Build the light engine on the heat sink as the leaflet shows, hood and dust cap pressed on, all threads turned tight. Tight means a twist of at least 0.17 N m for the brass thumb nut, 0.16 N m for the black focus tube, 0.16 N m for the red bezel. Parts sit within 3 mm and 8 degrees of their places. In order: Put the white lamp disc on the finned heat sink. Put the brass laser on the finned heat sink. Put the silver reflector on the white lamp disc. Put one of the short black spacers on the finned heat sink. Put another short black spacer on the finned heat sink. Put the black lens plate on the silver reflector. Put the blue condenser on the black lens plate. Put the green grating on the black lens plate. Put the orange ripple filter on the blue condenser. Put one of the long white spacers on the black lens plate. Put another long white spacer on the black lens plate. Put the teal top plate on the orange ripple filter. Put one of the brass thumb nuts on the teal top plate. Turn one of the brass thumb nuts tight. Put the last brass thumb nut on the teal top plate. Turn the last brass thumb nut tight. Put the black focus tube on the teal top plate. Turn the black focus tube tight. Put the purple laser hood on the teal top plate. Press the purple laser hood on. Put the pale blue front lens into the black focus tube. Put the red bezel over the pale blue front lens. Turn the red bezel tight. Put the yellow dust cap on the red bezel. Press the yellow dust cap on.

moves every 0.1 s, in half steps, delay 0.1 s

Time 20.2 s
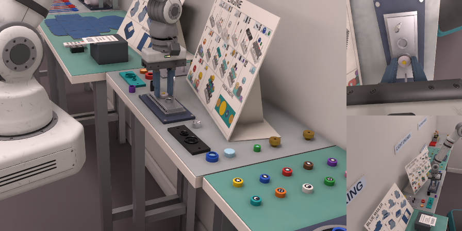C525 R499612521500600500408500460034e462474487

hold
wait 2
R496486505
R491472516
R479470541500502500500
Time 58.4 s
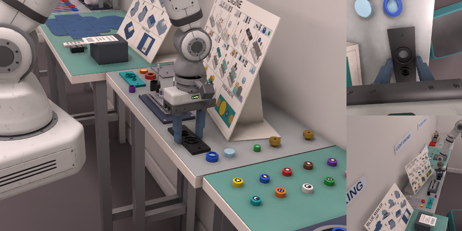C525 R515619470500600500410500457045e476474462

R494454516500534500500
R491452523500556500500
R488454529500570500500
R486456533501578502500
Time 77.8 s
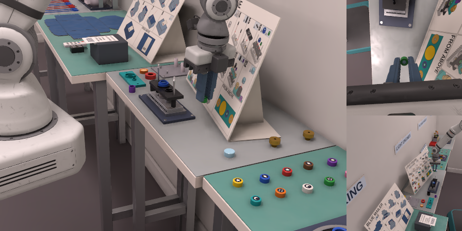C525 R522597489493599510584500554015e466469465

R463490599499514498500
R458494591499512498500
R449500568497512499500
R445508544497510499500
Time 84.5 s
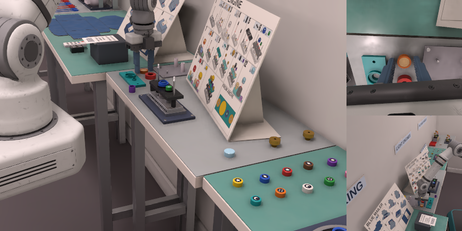C525 R482619588500600500586500552029e454498524

hold
hold
hold
R500500500500500500490
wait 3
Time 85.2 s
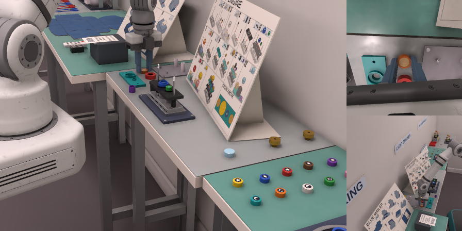C525 R482619588500600500586500552026e454498524

hold
R500482493
R505464482
R513450458500502500500
R517446436
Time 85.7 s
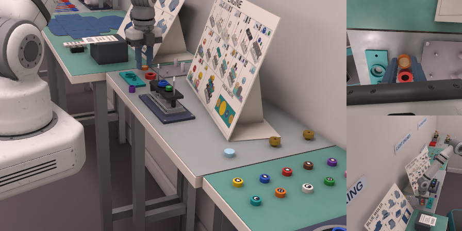C525 R483612584500600500586500551026e453492519

R521446421500504500500
R524448414500506500500
R527452412
R527454412498504501500
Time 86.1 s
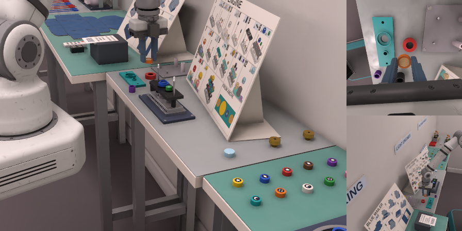C525 R488601566500600501587500549026e453480504

R526454410498506501500
R526456410
R526458410499504498500
R526462410499506498500
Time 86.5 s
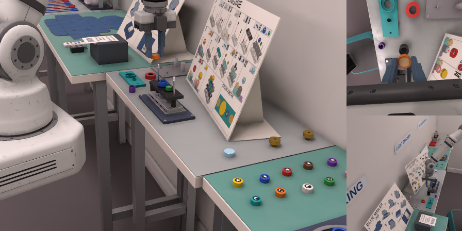C525 R494591546500600501589500545026e452471489

R525472408498506501500
R525488411498504501500
R519512424497504499500
R512534439497504499500
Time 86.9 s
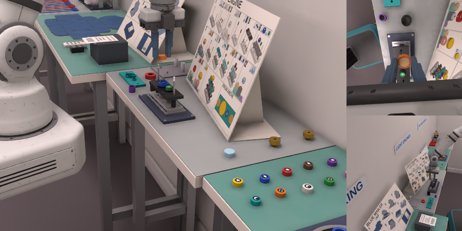C525 R498589527500600500591500542026e450466478

R506548459500504500500
R503550476
R499534488
R499516496
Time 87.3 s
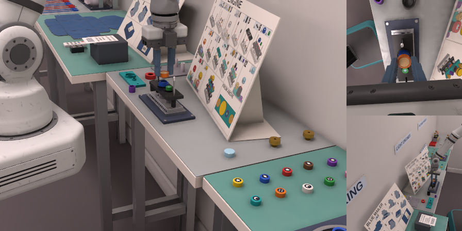C525 R499598521499600500591501540026e455468480

R500504500
hold
hold
hold
R500500500
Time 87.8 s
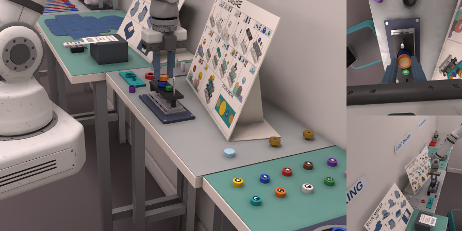C525 R499599521500600500591500540026e455468480

R500504500
R500508500
R500510500
R500510500
R500510500
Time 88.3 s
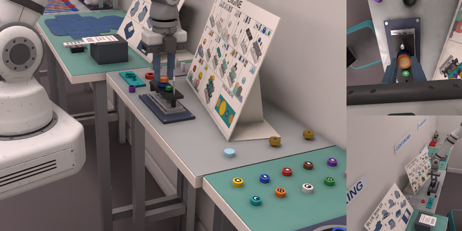C525 R499601521499600500591500540026e456469481

R500508500
R500498500
hold
hold
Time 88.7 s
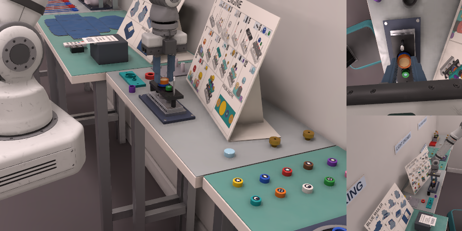C525 R499601521500600500591500541026e456469481

hold
hold
hold
R499504498
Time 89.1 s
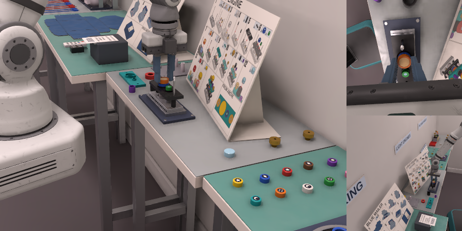C525 R499601521500600500591500540026e456469481

R500510500
R500512500
R499512498
R499514498
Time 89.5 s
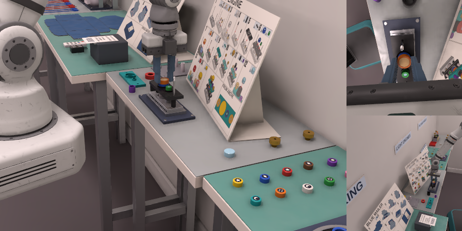C525 R499601521500600500591500540026e457469482

R499512498
R499508498
R499502498
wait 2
R499502498498500501510
hold
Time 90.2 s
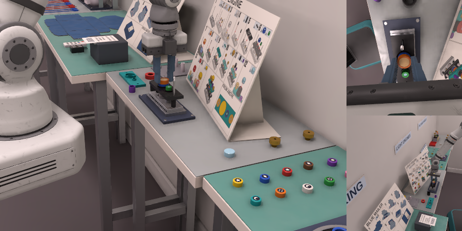C525 R499601521500600500591500540026e457469482

hold
hold
hold
hold
R502478506500502500500
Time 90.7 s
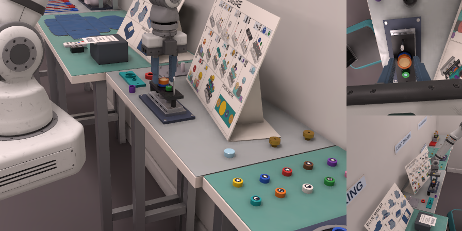C525 R499602521499600500591501541036e457470482

R504454514
R512440533502506499500
R516440552500510500488
R519458574500514500500
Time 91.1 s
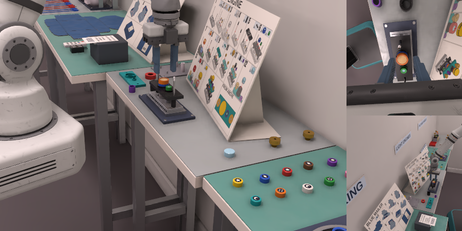C525 R501592526500600500593500537036e453468480

R519482589500516500500
R519504600500516500500
R518518606500516500500
R517524607500518500500
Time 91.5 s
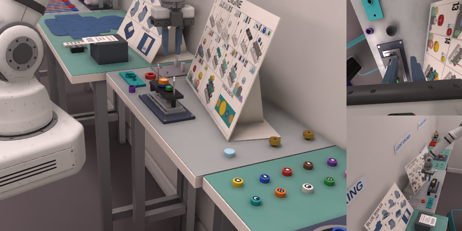C525 R505589546500600499597501526024e458474492

R517526607500518500500
R517530604502516499500
R517532604502516499500
R520534602502516499500
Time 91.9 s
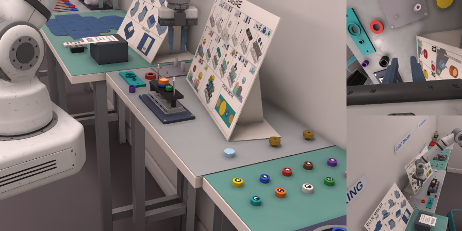C525 R509595569500600499599501513024e464487508

R522538596502516499500
R519542574502512499500
R514542549502508499500
R508528523
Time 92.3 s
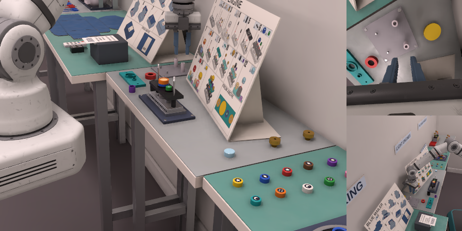C525 R513604587500600499600500503024e468502520

R504514507
hold
hold
R500500500
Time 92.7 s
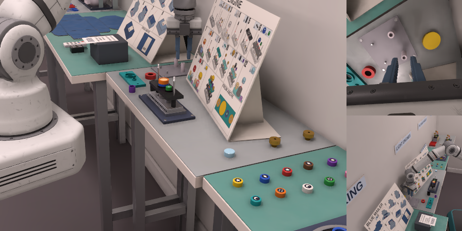C525 R514607589500600500600500502024e468503521

hold
R500502500
R500516500
R500530500
R498532501
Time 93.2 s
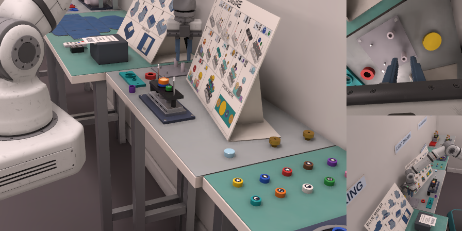C525 R514610589500600499600500502024e469505522

R498526501
R499514498
hold
hold
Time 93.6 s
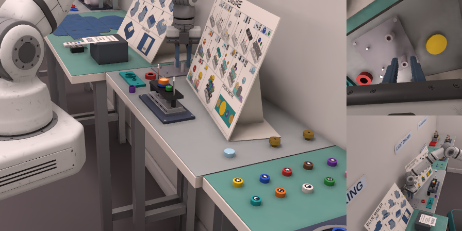C525 R514614589500600500600500502024e469507522

R500500500500500500486
hold
hold
hold
hold
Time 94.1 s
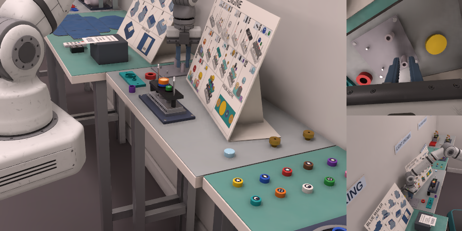C525 R514614589500600500600500502012e469507522

R500498500500500500497
hold
hold
R500500500
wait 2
R500480500
R498460497
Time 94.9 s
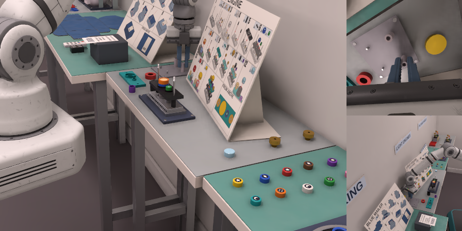C525 R514613589500600499600500502012e469506522

R493448483500498500500
R488450465500494500500
R481452440500488500500
R472452420500484500500
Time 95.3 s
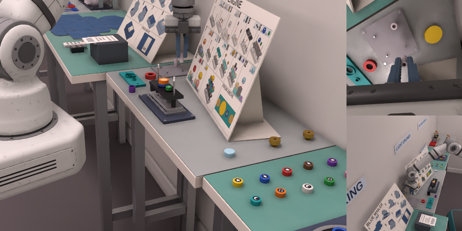C525 R512602582500600500600500507012e466495515

R469454408500482500500
R470458405498482501500
R472462405498482501500
R472464405498482501500
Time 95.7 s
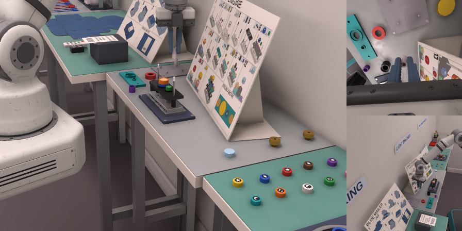C525 R505593562500600500598500520012e459480500

R471464404498482501500
R471466404500482500500
R472470405500482500500
R473476410498484501500
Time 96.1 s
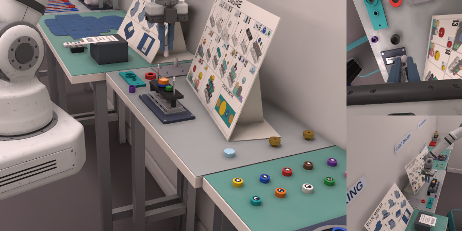C525 R499585541500600501594499534012e451469484

R479492430498488501500
R488506453498492501500
R494512477498496501500
R498510494
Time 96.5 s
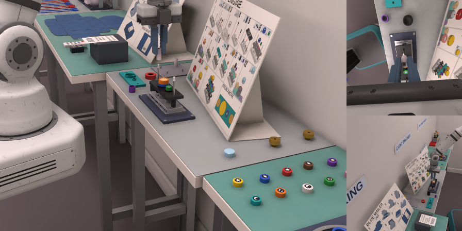C525 R495585530500600500592500540012e448465477

hold
R500502500
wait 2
R500502500
R501506502
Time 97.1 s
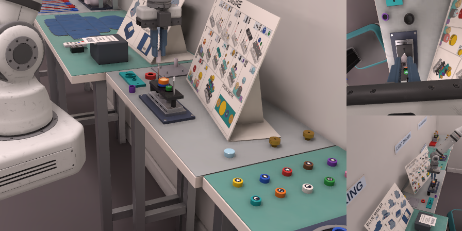C525 R495586530500600500592500540012e448466478

R501510502
R500510500
R500510500
R500510500
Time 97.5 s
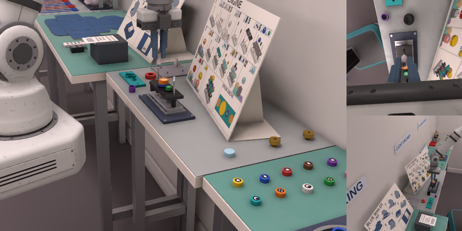C525 R495588530500600500592500540012e449466479

R500510500
R500510500
R500510500
R500508500
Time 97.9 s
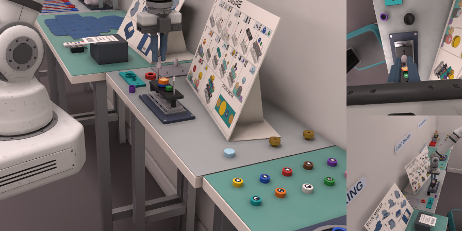C525 R496591530500600500592501540012e450467480

hold
hold
R500516500
R498532501
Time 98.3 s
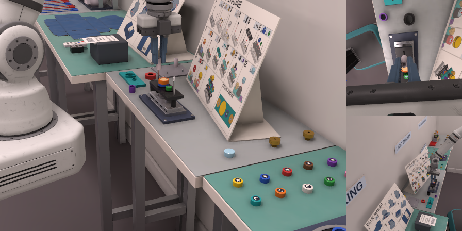C525 R496592530500600500592500540012e451467481

R498538501
R500534500
R499524498
R500514500
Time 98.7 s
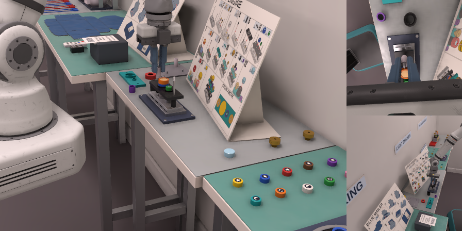C525 R495599530500600500592501540012e454470485

hold
hold
hold
R499498498500500500509
hold
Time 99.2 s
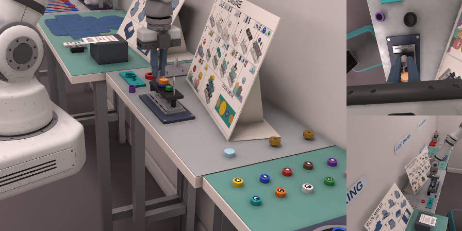C525 R495600530500600500592500540012e455470485

R500500500
hold
hold
hold
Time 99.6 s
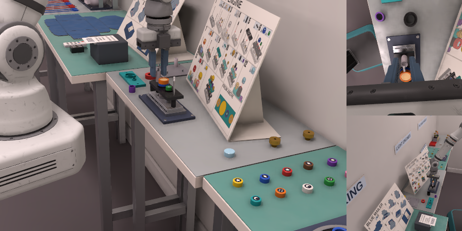C525 R495601530500600500592500540021e455470486

R498484501500498500500
R497472507500492500500
R493470522503480501500
R490478538501466502500
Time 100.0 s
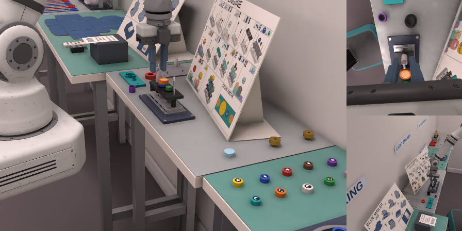C525 R495596532499600500589500546021e453469484

R495488557500448500500
R501498567499432498503
R509502574499422498500
R514506575499420498500
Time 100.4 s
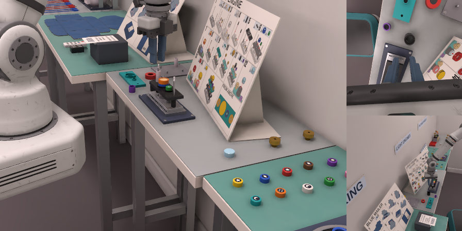C525 R495595546500600500557500582021e453472491

R517508575499420498500
R519508574501420497500
R518508573501420497500
R518508573501420497500
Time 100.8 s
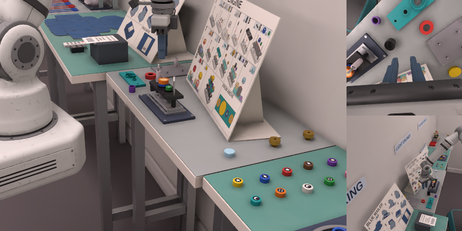C525 R499596562502600499500501600024e457479502

R519508574501420497500
R519506574503422498500
R517506575503422498500
R517508575502420496500
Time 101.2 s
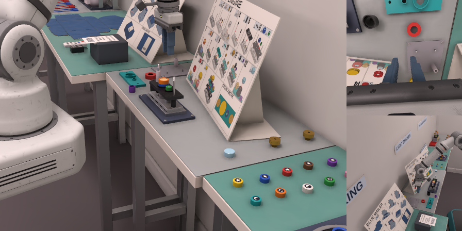C525 R503598579503600502444500583024e460488511

R519510574502420496500
R518510573503420498500
R515514569503424498500
R512518564502432499500
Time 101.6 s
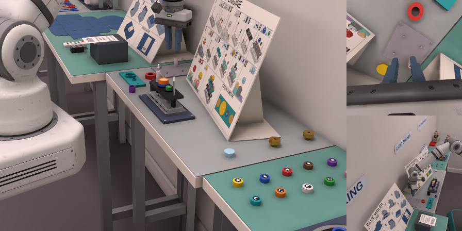C525 R507601594502600505407500538024e463498520

R511524548502448499500
R508528530503466501500
R504522514503484501500
R501512504
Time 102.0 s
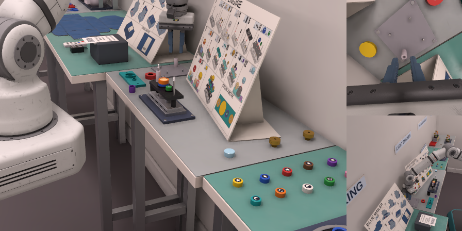C525 R508606602500600507401500510024e466507525

R500504500
hold
hold
R499516498
R499530498
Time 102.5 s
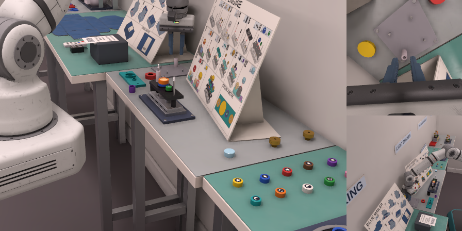C525 R509607602500600507401500511024e466508525

R500534500
R500526500
R500516500
hold
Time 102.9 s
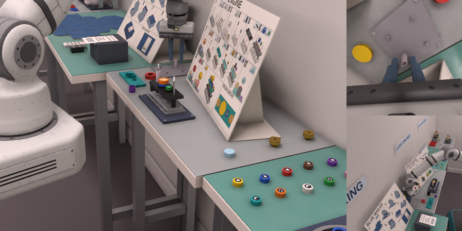C525 R508614602500600507401500511024e467510527

hold
R499498498500500500486
hold
hold
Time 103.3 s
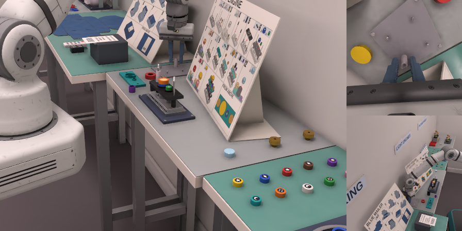C525 R508614602500600507401500511014e467510527

hold
hold
hold
R500480500
R501460497
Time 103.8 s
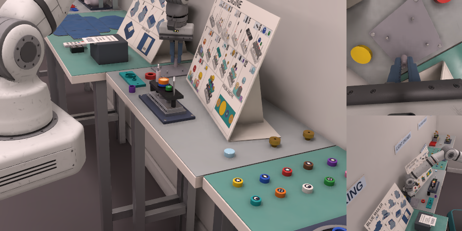C525 R508613602500600507401500511012e466510526

R500452483500498500500
R500456464500494500500
R498460436500490500500
R497462413500486500500
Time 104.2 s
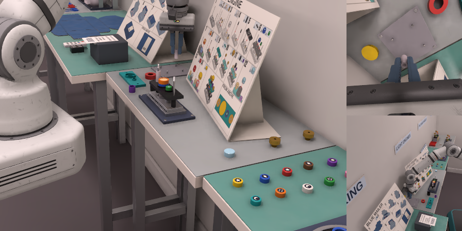C525 R508603594500600507400500506012e465499520

R499466402499486498500
R500472399499484498500
R498474397498484501500
R498474397498484501500
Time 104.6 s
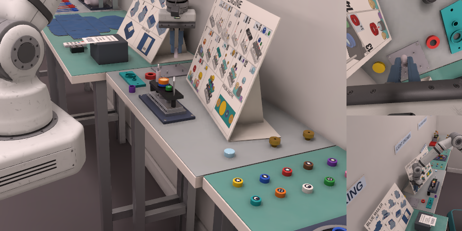C525 R508596572500600507400500495012e462485506

R498474397498484501500
R497476399498484501500
R497476399500484500500
R500476399500484500500
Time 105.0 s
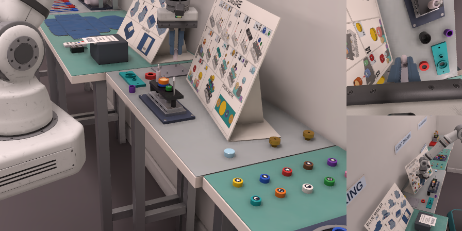C525 R507591550499600508402500483012e459474491

R498474397497486499500
R498476397497486499500
R498476397498484501500
R500478399498484501500
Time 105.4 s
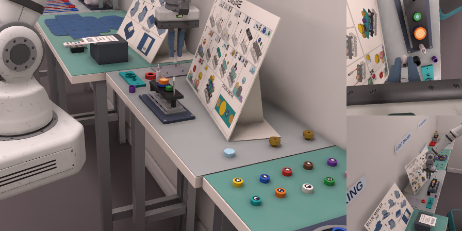C525 R507586528498600507404500471012e454467477

R499482402498484501500
R498488407500486500500
R499502426499488498500
R500514450497492499500
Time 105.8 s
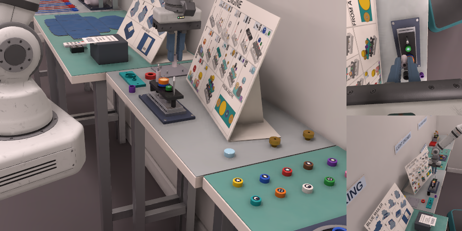C525 R506583508497600507408500461012e449463467

R500516476
R502510492
R500504500
hold
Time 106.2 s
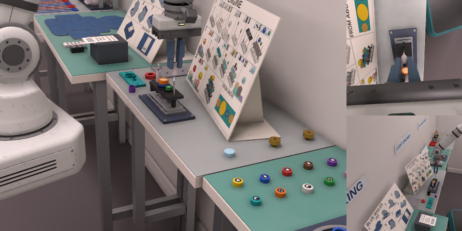C525 R506586505497600506408500460012e450463466

hold
hold
R502502499
R502506499
R500508500
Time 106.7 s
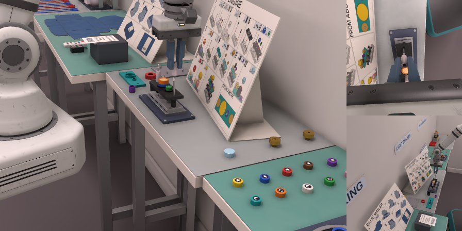C525 R506587505497600506408500460012e450463467

R500510500
R500510500
R500510500
R500510500
